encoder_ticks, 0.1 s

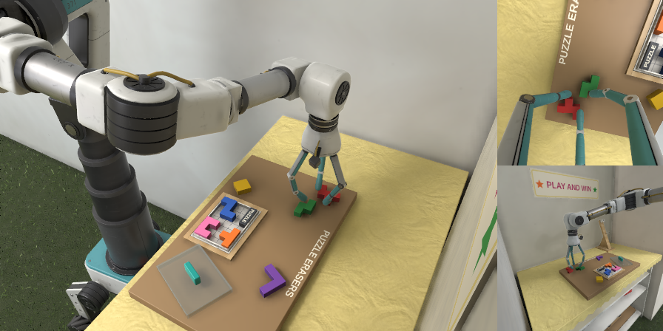R joints 89 13 -104 87 88 -76 -84, 600 44 58, -1 0 -100, -93 38 1, 42, tips 0 -27 200, 24 14 199, -24 14 200. Torso joints 375. Camera 785 -675 800, -33 67 -66, 91 41 -4
3061,2197,869,3036,3054,1184,1097,42,0,-27,200,24,14,199,-24,14,200,375

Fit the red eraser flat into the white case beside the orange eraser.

3048,2144,878,2951,3057,1183,1093,42,0,-27,200,24,14,199,-24,14,200,375
